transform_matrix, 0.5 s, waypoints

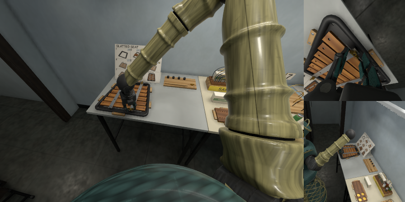R 635 -40 57, 24 2 -97, -10 99 -1, 42. Base. Head -18 45. Camera 127 -26 593, 67 -22 -71, -31 -95 0
matrix: -0.966 -0.103 0.237 0.635 -0.103 0.995 0.015 -0.040 -0.238 -0.010 -0.971 0.057; gripper: 0.042
base: 0.000 0.000 0.000
head: -0.316 0.785

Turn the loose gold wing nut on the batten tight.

matrix: -0.694 -0.719 0.024 0.633 -0.719 0.695 0.019 -0.040 -0.030 -0.004 -1.000 0.050; gripper: 0.041
head: -0.314 0.785
